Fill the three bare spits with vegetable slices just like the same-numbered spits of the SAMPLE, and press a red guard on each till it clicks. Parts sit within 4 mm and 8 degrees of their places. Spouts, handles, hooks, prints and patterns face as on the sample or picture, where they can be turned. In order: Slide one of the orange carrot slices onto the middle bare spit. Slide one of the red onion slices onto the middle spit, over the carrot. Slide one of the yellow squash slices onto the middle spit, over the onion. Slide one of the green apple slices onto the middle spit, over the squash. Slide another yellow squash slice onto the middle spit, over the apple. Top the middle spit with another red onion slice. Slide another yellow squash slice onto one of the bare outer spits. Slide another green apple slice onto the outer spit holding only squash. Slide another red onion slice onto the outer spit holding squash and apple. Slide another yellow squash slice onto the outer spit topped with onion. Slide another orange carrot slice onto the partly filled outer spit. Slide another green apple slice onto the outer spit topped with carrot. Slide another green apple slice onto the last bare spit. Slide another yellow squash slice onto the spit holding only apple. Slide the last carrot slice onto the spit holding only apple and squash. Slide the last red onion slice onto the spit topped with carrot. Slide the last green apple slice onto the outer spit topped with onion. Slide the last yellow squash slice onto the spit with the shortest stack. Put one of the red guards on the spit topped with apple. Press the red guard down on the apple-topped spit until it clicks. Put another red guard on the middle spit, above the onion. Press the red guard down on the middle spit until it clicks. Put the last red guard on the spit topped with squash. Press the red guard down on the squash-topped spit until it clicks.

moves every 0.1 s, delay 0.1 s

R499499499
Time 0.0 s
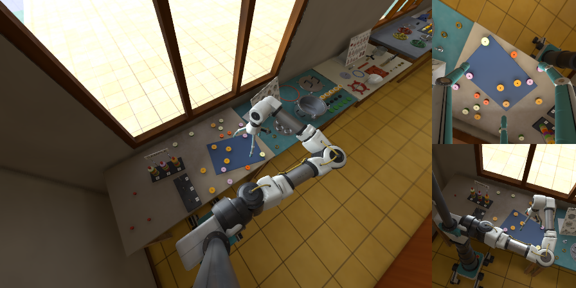C561 R548701367500600500417500445175t500404700i583548700m417548700e617642312

R497503504500499500500t500506500i495497500m505497500
R494510512500497500500t500512500i490494500m510494500
R492517520500493500500t500512500i490494500m510494500
R490521525500487500500t500511500i491495500m509495500
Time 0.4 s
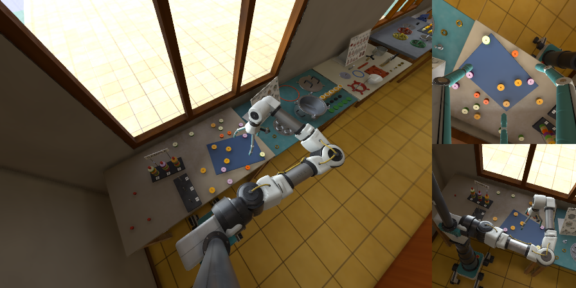C561 R547703369500600500418500443160t500414700i575543700m425543700e616643314

R490520525500482500500t500511500i490495500m510495500
R491517522501480500500t500511500i491495500m509495500
R492515518501479500500t500511500i491495500m509495500
R493514516501479500500t500511500i491494500m509494500
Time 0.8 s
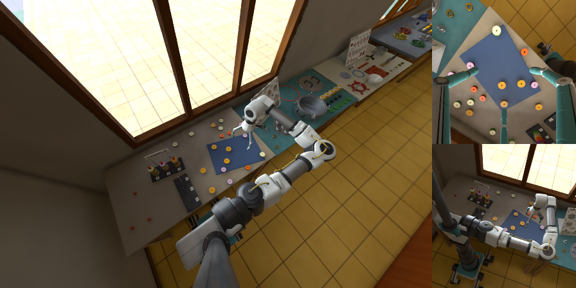C561 R544710378500600499431499427132t500428700i563537700m437537700e612646321

R493513515501479500500t500511500i491494500m509494500
R493512516501480500500t500511500i490494500m510494500
R493512515501480500500t500511500i490495500m510495500
R493513516500479500500t500511500i490495500m510495500
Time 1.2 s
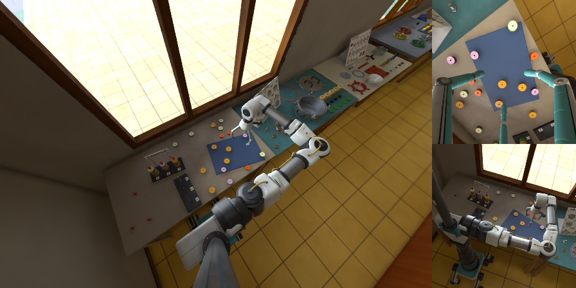C561 R542716384500600500452500412103t500443700i551529700m449529700e609648325

R493513515500479500500t500512500i490494500m510494500
R493513516500479500500t500512500i490494500m510494500
R493513515501480500500t500512500i490494500m510494500
R494512515501479500500t500511500i489494500m511494500
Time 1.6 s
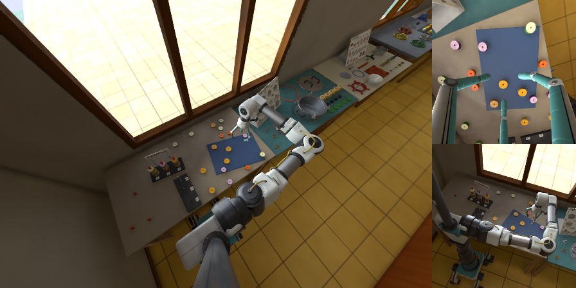C561 R540721390500600499476499403073t500459700i538522700m462522700e606651330

R493512515501479500500t500506500i495497500m505497500
R493513516501479500500t500503500i495497500m505497500
R493513516501480500500t500504499i496497499m504497499
R494513516500480500500t500508498i490494498m510494498
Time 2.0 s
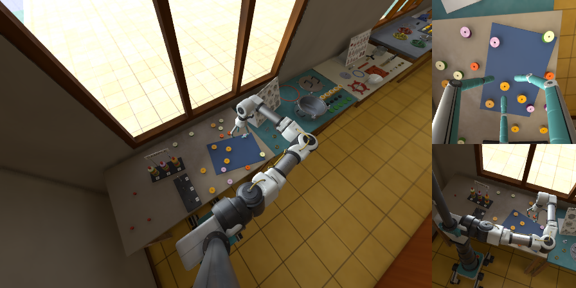C561 R537726396500600500501500400054t500468700i529517700m471517700e603653334

R493512515500479500500t500499500i499500500m501500500
R493513515500479500500t500497501
R493513515501479500500t500496501
R494513515501480500500
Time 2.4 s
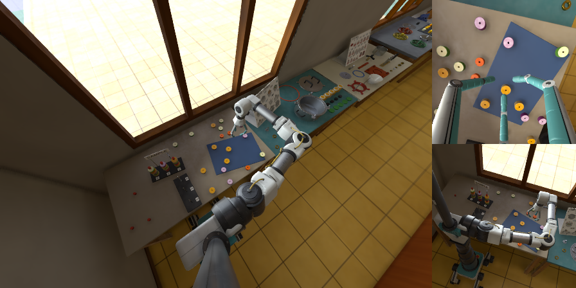C561 R535731402500600499526499404049t500469700i527516699m473516699e599657338

R494513515501480500500
R494513516501479500500
R493513516500479500500
R493512516500479500500e487506510
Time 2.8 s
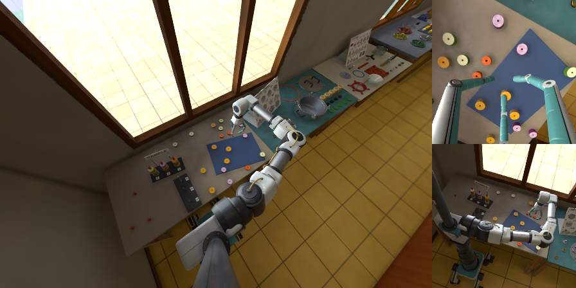C561 R533736408500600500550500413050t500468700i527516700m473516700e595660342

R493512515500480500500e486505511
R493512516501479500500
R493513516501479500500
R493515517501479500500
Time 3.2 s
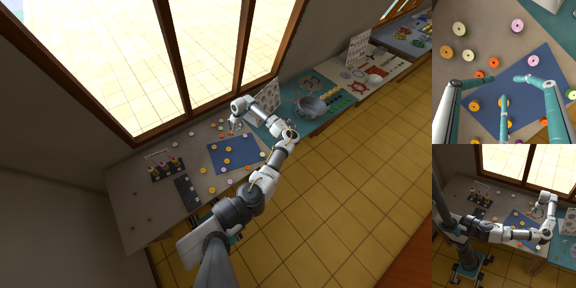C561 R531741414500600499570500429050t500468700i527516700m473516700e590662346

R492517520501481500500
R490521524501483500500
R490523523501487500500
R492522519
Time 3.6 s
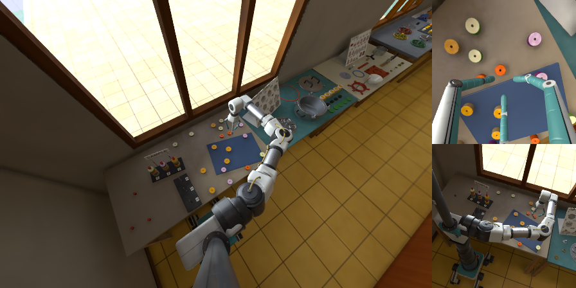C561 R528748422500600500584500446050t500468700i527516700m473516700e583665350

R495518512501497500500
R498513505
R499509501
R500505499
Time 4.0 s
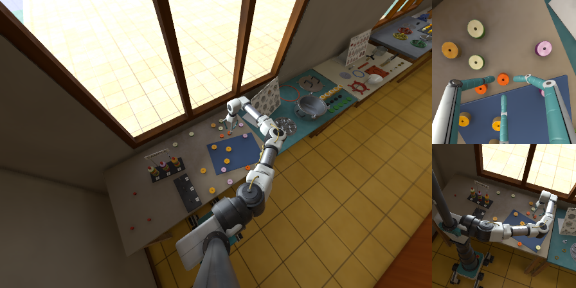C561 R527755426500600500587500450050t500468700i527516700m473516700e577669353

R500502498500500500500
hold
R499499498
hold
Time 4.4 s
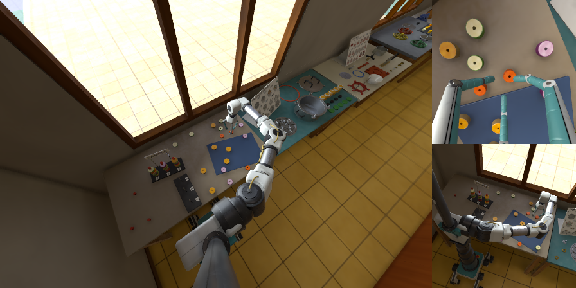C561 R527756427500600500587500450050t500468700i527516700m473516700e577670353

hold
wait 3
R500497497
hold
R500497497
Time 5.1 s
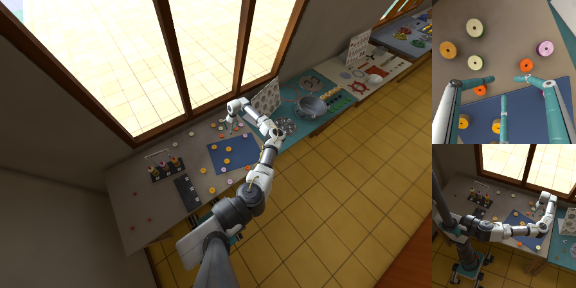C561 R527756426500600500587500450050t500468700i527516700m473516700e577670353

hold
hold
R509496505500502500500
R519494512500503500500
R530492519500505500500
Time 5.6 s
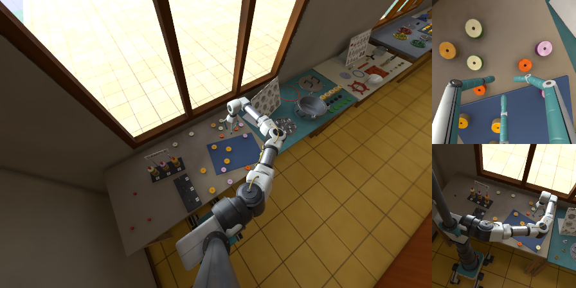C561 R528756427500600500586500449050t500468700i527516700m473516700e577670353

R535493522501506500500
R532496521501506500500
R526500516
R515505509
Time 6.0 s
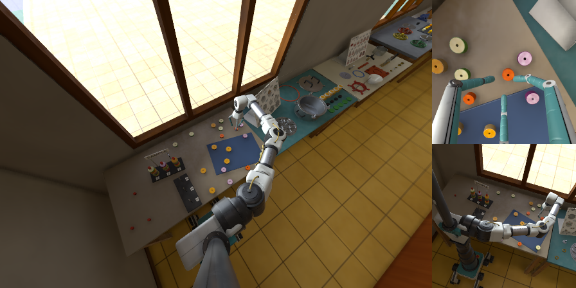C561 R539754435499600500583500444050t500468700i527516700m473516700e577669353

R506507503500501499500
R501507499
R499504498
R500502498
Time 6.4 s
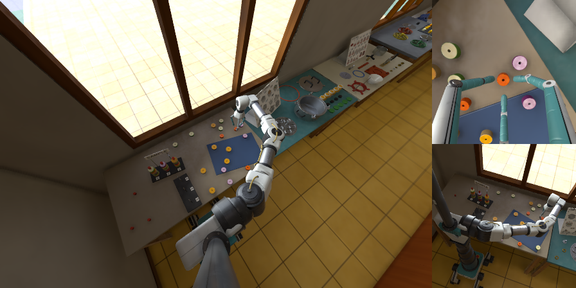C561 R542757437500600500582500443050t500468700i527516700m473516700e575670354

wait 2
R499498498
hold
R499499498t500501500i499499500m500499500
R499507499t500505499i494496499m506496499
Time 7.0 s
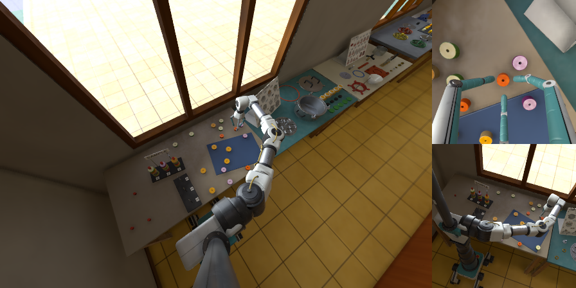C561 R542758437500600500582500443050t500468700i527516700m473516700e575670354

R499516500t500501500i499499500m501499500
R499521500
R500519500t500502500i498499500m502499500
R500513499t500505500i496498500m504498500
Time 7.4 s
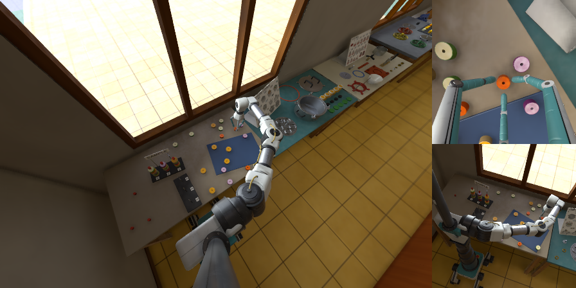C561 R542762437500600500582500443046t500470699i525514699m475514699e573672354

R500506498t500505500m504498500
Rt500505500i496498500m504498500
Rt500505500i496498500m504498500
R499499498t500503499i496498499m504498499
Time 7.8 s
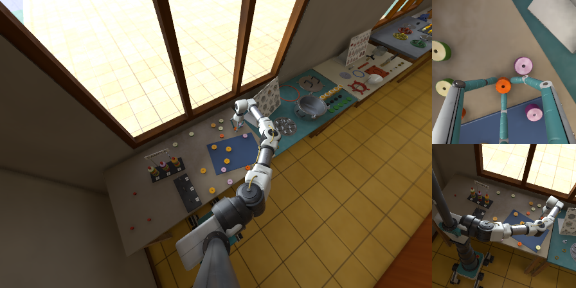C561 R542766437500600500582500443035t500476699i521512699m479512699e572674354

Rt500506498i492495497m509494497
Rt500506498i492495497
R499496497
R497486493
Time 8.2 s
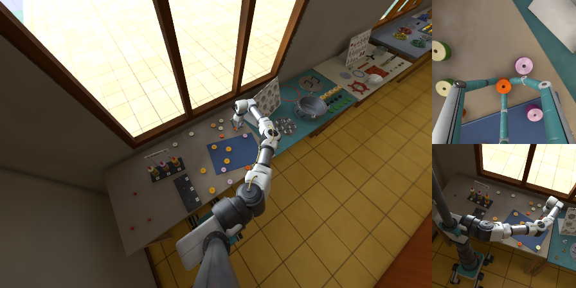C561 R542766437500600500582500443031t500478699i518510699m481512699e572674354

R492476487
R482471473m508494497
R471474459
R464479449
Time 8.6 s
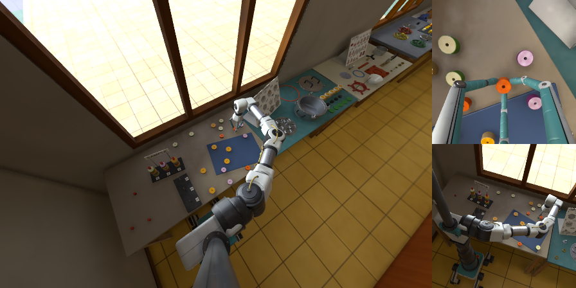C561 R538759432500600500582500443031t500478699i518510699m481511699e576671353

R462482445500499500500
R461483445t500508498i491495498m510493497
R461484445499499501500t500509497i489495497m512492496
R461484445499499501500t500510497i489494496
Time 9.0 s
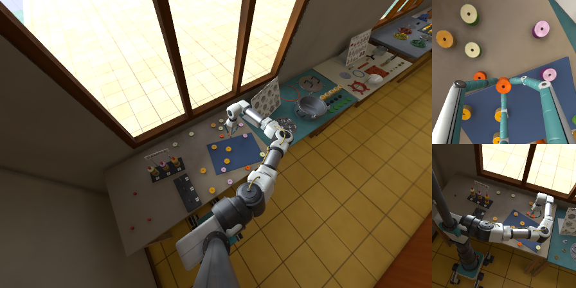C561 R525753414501600501583500444031t500478699i518510699m481511699e584668349

R462484445
R462484445499498500500t500509498m513491496
R462484445t500505498i494496498m508494497e497497503
R461484446
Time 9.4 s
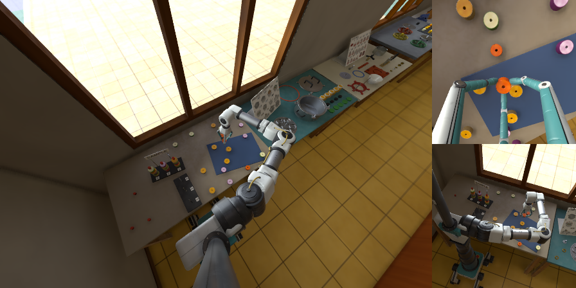C561 R511748395500600501583500445030t500478699i517511698m481511699e587666347

R461484446499499500500
R461484446t500506499i494497498
R462484446499498500500
R462484445
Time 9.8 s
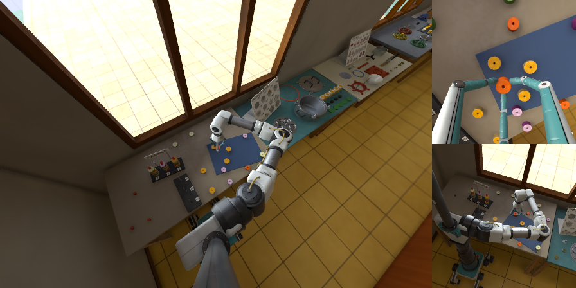C561 R498743377500600501584500446031t500478698i518510698m481511699e583666350

R462484445
R462484445500499500500
R461484446
R461484446500498500500
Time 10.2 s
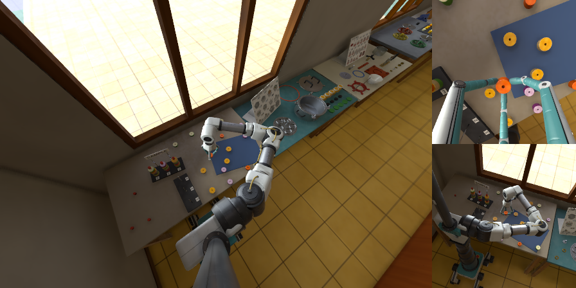C561 R485737358500600501585500447031t500478699i518510698m481511699e574669355

R461484446e457507516
R462485445499498500500e453505515
R462485445
R462485445
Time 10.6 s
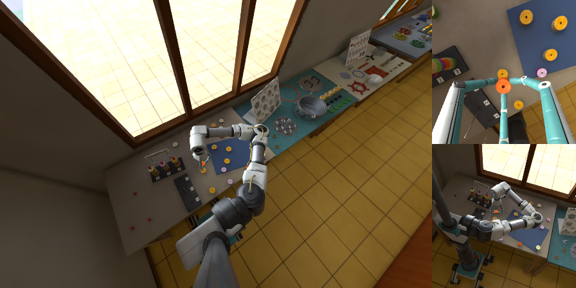C561 R471733339500600501586500449031t500478699i518510698m481511699e558672361

R462484446500499500500e440494511
R462484445e436482509
R462484446e436474507
R463485447499499500500
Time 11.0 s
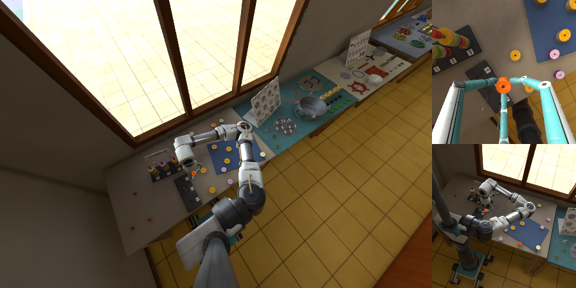C561 R458727321500600501586500450031t500478699i518510698m481511699e535671365

R466487451e441483496
R472492459e453483495
R479496469e466485495
R488503481
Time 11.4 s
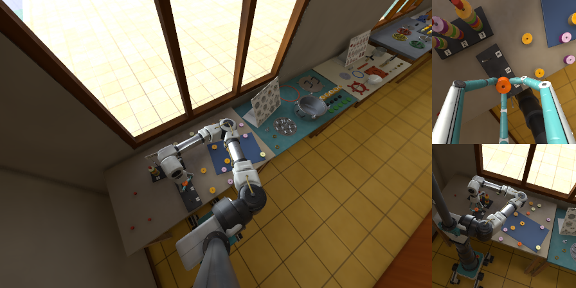C561 R447724305501600500587500450031t500478699i518510698m481511699e512664365

R495506491
R499508497
R500506499
R500504499
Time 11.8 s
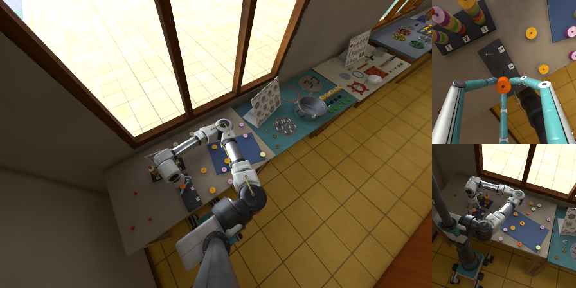C561 R445726302500600500587500450031t500478699i518510698m481511699e507663364

R500503499
hold
hold
hold
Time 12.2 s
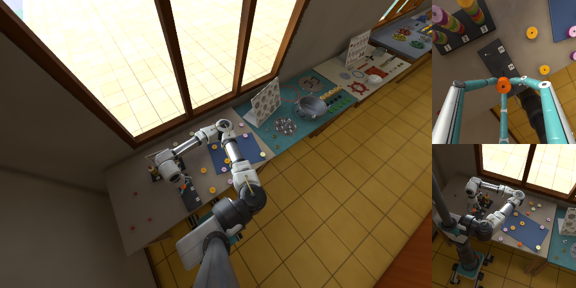C561 R445727302500600500587500450031t500478699i518510698m481511699e507664364

R499499498
hold
R499500498
R499503498
R499505497
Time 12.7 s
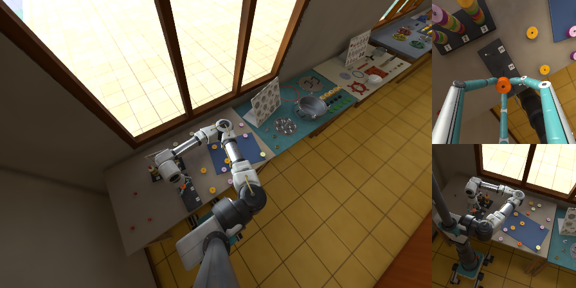C561 R445727302500600500587500450031t500478699i518510698m481511699e507664364

R499506497
R500507498
R500508499i495496499m508493498
R500507499
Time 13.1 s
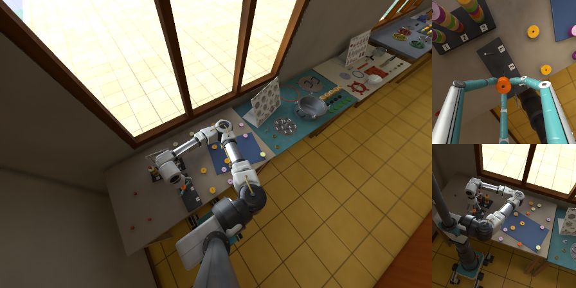C561 R445730302500600500587500450031t500478699i518510698m481511699e507665364

hold
hold
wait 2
R500499498501500500500
R500506498
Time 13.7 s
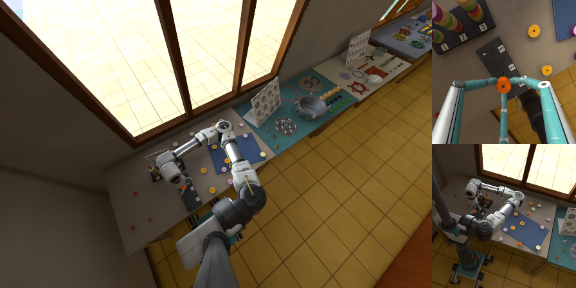C561 R445731302500600500587500450031t500477699i518510699m481511699e507667364

R499519498
R499534499
R500546499
R500552499
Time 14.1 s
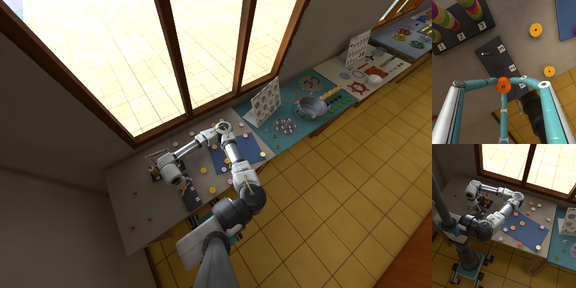C561 R445737302500600500587500450031t500477699i518510699m481511699e507669363

R500553499i494497498m509494497
R500548499
R500539499
R500526499t500503499i497498499m505497498
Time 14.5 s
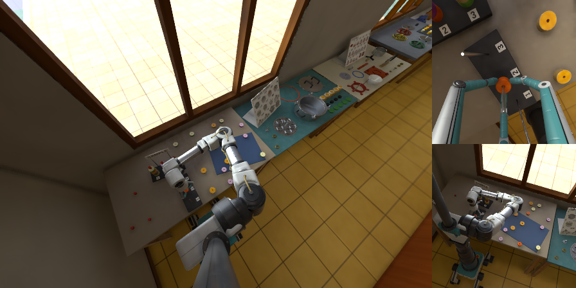C561 R445755302501600500587500450031t500478699i518510699m481511699e510679361

R500514499t500501500i501500500m500499500
R499505499t500499500m499500500
Rt500498500i501501500m499500500
Ri501501500m499500500
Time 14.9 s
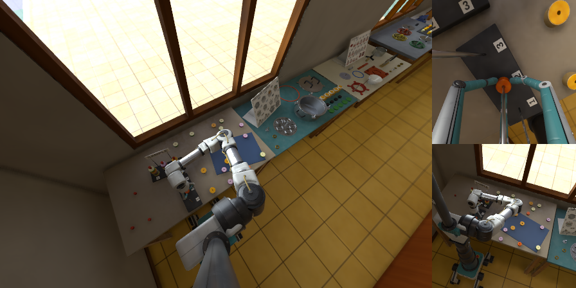C561 R445763302500600500587500450033t500477699i519511699m479512699e511683360

hold
R500499498t500501500
Rt500501500
hold
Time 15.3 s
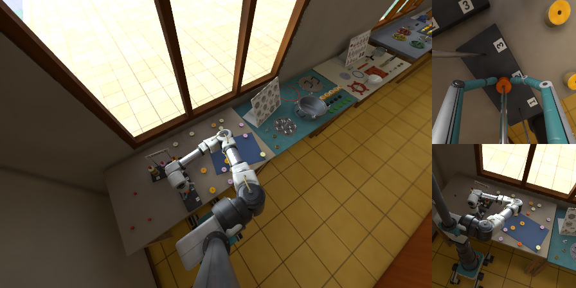C561 R445763302500600500587500450035t500476699i520512699m479512699e511683360

Ri501501500m499501500
R500500499
Ri501500500
Rt500499500i501500500
hold
Rt500498500i501501500
Rt500499501
R500497498t500496501i503502500m497502500
R500485498t500492500i507504500m493504500
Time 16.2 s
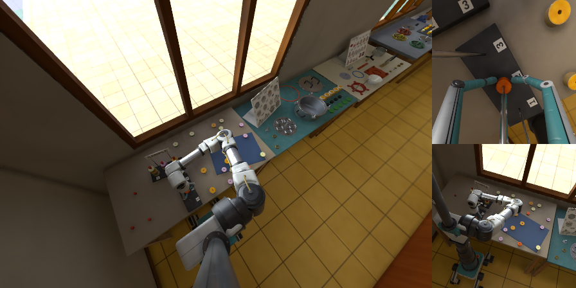C561 R445763302500600500587500450039t500474699i522513699m477513699e511683360

R500471498t500493500
R499453499
R499442499e497468509
R500434499500500500500
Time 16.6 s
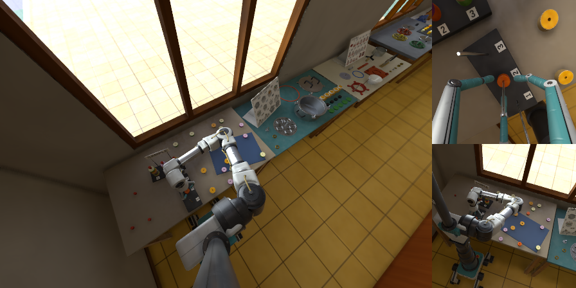C561 R445752302500600501587500450054t500467700i529517699m471517699e510679361

R503435502
R512447515
R522463531
R532483545
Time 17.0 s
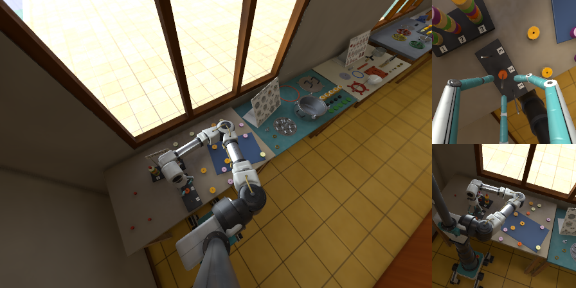C561 R448731305500600501587501450054t500467700i529517699m471517699e510667364

R537496551
R539506552
R540508551
R540509550
